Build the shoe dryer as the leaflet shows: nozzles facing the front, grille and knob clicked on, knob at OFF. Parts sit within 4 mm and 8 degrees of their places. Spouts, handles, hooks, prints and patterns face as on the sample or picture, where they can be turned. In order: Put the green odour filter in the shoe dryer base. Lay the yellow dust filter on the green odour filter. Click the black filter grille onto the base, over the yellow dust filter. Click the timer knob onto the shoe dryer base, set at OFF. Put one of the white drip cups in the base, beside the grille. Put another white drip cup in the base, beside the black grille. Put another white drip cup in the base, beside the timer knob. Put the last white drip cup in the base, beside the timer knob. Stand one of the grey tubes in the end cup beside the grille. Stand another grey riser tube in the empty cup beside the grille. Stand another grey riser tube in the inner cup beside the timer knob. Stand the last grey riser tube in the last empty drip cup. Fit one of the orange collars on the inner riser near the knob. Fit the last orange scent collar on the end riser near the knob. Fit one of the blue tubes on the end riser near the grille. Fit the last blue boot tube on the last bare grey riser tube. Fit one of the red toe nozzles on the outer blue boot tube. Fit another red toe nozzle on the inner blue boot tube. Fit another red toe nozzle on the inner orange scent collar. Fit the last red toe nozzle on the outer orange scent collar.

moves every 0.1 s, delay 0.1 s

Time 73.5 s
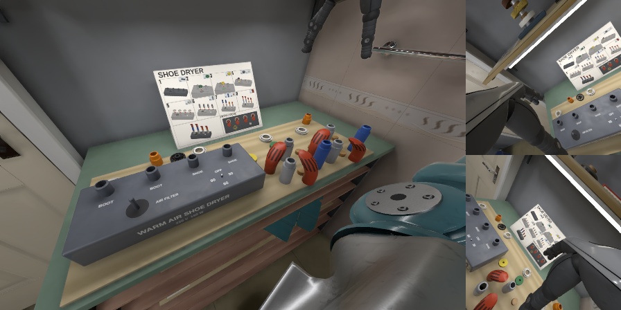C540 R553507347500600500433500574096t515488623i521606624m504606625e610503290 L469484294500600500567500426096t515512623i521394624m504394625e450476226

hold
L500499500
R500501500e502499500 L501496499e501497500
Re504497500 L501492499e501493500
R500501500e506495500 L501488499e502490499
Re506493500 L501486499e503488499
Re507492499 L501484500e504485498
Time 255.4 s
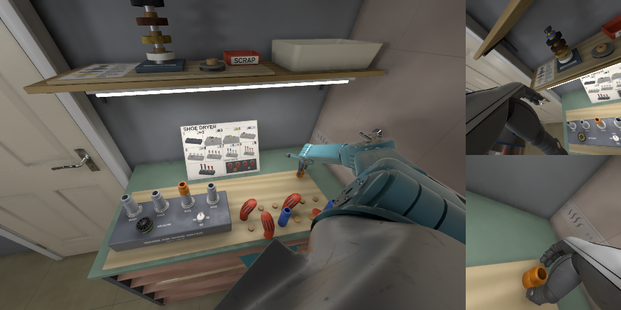C540 R597657404500600500562500579053t515513624i521579625m504581625e589567325 L453485312500600500567500426096t515512623i521394624m504394625e453483240

R500506500t500504500i500495500m500495500
Rt500504500i500496500m500495500
Rt500504500i500496500m500495500
Rt500504500i500496500m500495500
Rt500504500i500496500m500495500
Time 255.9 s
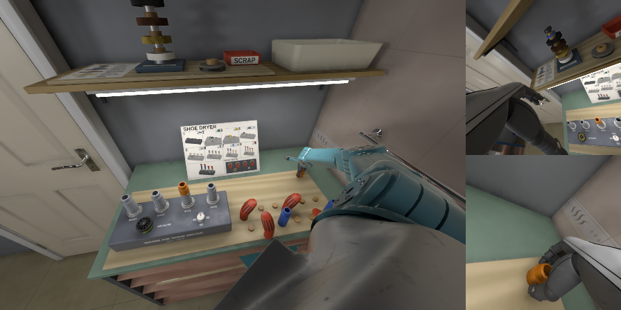C540 R597659404500600500561500579039t515519624i521573625m504573625e588568326 L453485312500600500567500426096t515512623i521394624m504394625e453483240

Rt500504500i500496500m500495500
Rt500504500i500496500m500495500
Rt500499500i500501500m500495500
Rt500504499i500498499m500499499
Rt500510498i500496499m500498499
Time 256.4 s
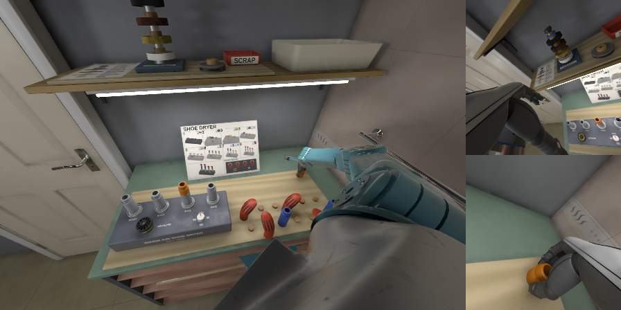C540 R597659404500600500561500579034t515520624i521570625m504568626e588568326 L453485312500600500567500426096t515512623i521394624m504394625e453483240

R500499501t500511498i500495499
R500491500
R499481499i500494499m500496499
R495469498500498500500
R488461495500494501500t501509498
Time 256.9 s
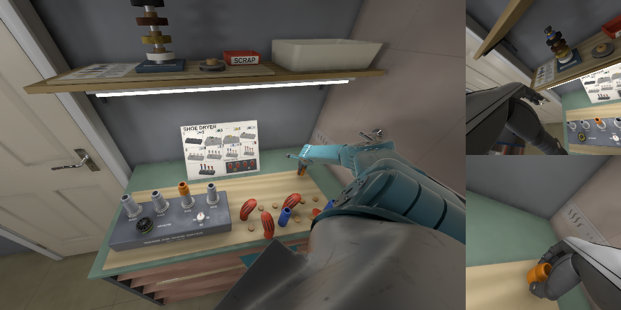C540 R596651404500600500561500580032t515522624i521569625m504569626e592561325 L453485312500600500567500426096t515512623i521394624m504394625e453483240

R474457489500488501500t501510498i500494499
R461460482500482500500t501512498i500493499m500495498
R451469476499477500500t501513498
R445478474499474500500i499492498
R442482474499473500500e503480496
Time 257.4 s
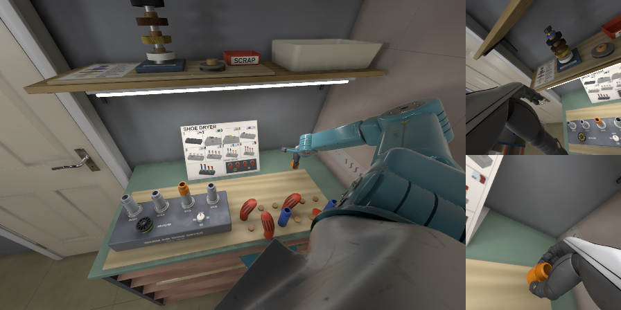C540 R575633394501600500530499595031t515523624i521569625m504569625e598537324 L453485312500600500567500426096t515512623i521394624m504394625e453483240

R441483474499473501500
R441483473499472501500
R441483473500472501500
R441484474500473501500
R442484474499473501500
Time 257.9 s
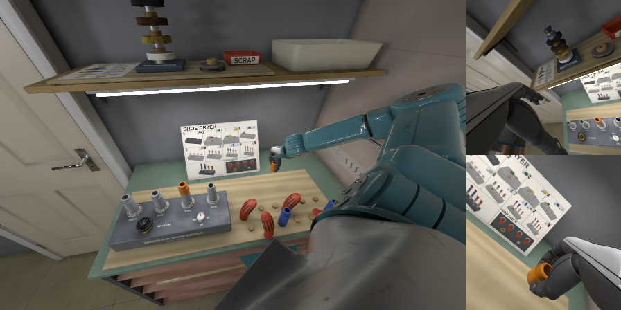C540 R543624380500600500480500598030t515523624i521568625m504568625e598533324 L453485312500600500567500426096t515512623i521394624m504394625e453483240

R442484474499473500500
R442483475500473500500
R442483474500473501500
R442483474500473501500
R442484474500473500500
